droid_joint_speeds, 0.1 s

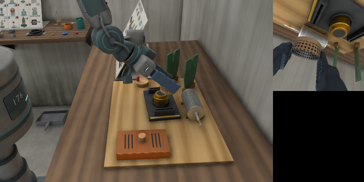R joints 7 45 117 -31 -32 12, 679 -12 983, 72 19 -66, -25 97 0, 57. Torso joints 307. Base. Camera 569 -651 1362, 1 84 -55, 100 -3 -4

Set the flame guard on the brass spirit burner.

[-0.20, 0.13, 0.06, -0.06, -0.17, -0.18, 0.53, 0.000, 0.000, 0.000, 0.00]
